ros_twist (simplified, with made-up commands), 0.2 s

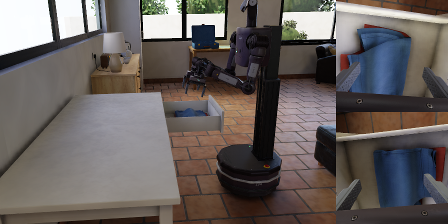R 477 -93 238, 23 -5 -97, -97 2 -23, 110. L 482 107 237, 24 5 -97, 97 -2 24, 110. Base. Camera 830 2126 771, -7 -95 -31, -100 8 -2

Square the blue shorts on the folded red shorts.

right_twist: {linear: {x: -0.035, y: -0.001, z: 0.013}, angular: {x: -0.02, y: -0.06, z: 0.00}}
right_gripper: {position: 0.110}
left_twist: {linear: {x: -0.034, y: 0.001, z: 0.015}, angular: {x: -0.02, y: -0.05, z: 0.00}}
left_gripper: {position: 0.110}
cmd_vel: {linear: {x: 0.000, y: 0.000}, angular: {z: 0.00}}
